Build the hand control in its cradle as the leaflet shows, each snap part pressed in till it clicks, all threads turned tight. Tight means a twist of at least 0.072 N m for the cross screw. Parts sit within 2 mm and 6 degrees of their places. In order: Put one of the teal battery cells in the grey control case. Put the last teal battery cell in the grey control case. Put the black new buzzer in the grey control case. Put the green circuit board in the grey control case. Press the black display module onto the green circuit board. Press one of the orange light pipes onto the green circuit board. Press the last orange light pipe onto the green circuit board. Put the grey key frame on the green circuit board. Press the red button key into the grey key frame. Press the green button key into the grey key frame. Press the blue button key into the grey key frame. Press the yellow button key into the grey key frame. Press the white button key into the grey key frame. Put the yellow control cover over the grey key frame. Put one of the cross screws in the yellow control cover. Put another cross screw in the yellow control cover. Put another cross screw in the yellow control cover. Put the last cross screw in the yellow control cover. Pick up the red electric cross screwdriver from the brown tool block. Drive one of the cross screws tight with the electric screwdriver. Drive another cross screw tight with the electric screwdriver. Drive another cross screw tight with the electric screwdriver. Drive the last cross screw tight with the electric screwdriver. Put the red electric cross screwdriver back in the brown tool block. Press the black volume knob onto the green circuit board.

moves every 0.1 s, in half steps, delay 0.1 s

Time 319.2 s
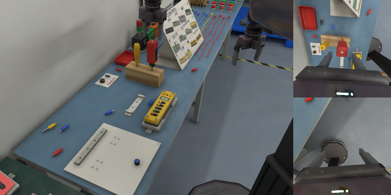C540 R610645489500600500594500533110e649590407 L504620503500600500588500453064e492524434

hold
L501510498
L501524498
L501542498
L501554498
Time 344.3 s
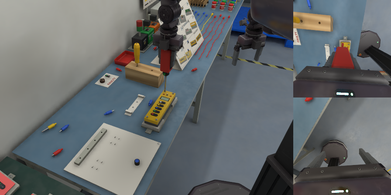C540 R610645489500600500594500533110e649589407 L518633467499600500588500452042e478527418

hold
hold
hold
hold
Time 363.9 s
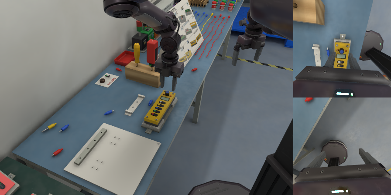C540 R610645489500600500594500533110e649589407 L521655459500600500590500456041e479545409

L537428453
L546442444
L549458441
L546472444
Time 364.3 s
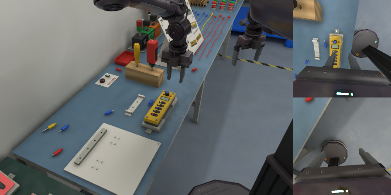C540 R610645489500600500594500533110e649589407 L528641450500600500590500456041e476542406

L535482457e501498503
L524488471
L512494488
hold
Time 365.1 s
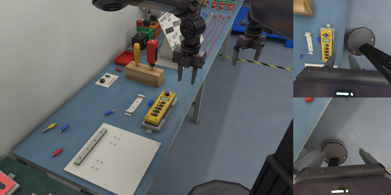C540 R610645489500600500594500533110e649589407 L536637440500600500590500456041e476542405

hold
hold
hold
hold
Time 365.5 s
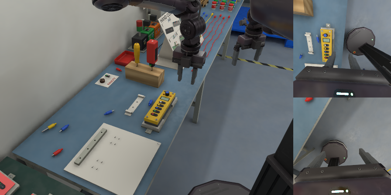C540 R610645489500600500594500533110e649589407 L536637440500600500590500456041e476542405

done
